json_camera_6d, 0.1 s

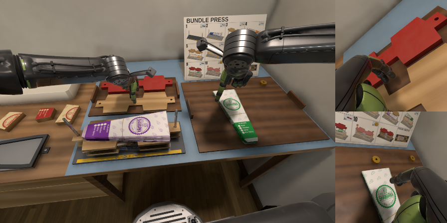R 211 -80 530, -2 65 76, 64 -58 51, 96, tips 15 -12 123, 23 102 125, 6 106 125, -10 41 66, -21 39 59. L -144 -75 636, 0 64 77, 9 76 -64, 59, tips 15 -10 125, 24 -84 126, 6 -83 125, -10 -40 66, -21 -39 59. Base. Head -10 49. Camera 493, 0 -65 -76
{"right": {"position": [0.211, -0.080, 0.530], "rotation": [-0.772, -0.494, 0.400, 0.636, -0.578, 0.511], "gripper": 0.096, "thumb": [0.015, -0.012, 0.123], "index": [0.023, 0.102, 0.125], "middle": [0.006, 0.106, 0.125], "ring": [-0.010, 0.041, 0.066], "little": [-0.021, 0.039, 0.059]}, "left": {"position": [-0.144, -0.075, 0.636], "rotation": [0.996, -0.067, 0.054, 0.087, 0.763, -0.640], "gripper": 0.059, "thumb": [0.015, -0.010, 0.125], "index": [0.024, -0.084, 0.126], "middle": [0.006, -0.083, 0.125], "ring": [-0.010, -0.040, 0.066], "little": [-0.021, -0.039, 0.059]}, "base": [0.000, 0.000, 0.000], "head": [-0.180, 0.859]}

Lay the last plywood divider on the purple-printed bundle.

{"right": {"position": [0.244, -0.072, 0.543], "rotation": [-0.530, -0.643, 0.553, 0.848, -0.391, 0.358], "gripper": 0.096, "thumb": [0.015, -0.012, 0.123], "index": [0.024, 0.106, 0.124], "middle": [0.006, 0.106, 0.125], "ring": [-0.010, 0.041, 0.066], "little": [-0.021, 0.039, 0.059]}, "left": {"position": [-0.145, -0.075, 0.636], "rotation": [0.996, -0.068, 0.053, 0.087, 0.763, -0.641], "gripper": 0.058, "thumb": [0.015, -0.010, 0.125], "index": [0.024, -0.084, 0.126], "middle": [0.006, -0.083, 0.125], "ring": [-0.010, -0.040, 0.066], "little": [-0.022, -0.039, 0.059]}, "base": [0.000, 0.000, 0.000], "head": [-0.179, 0.859]}
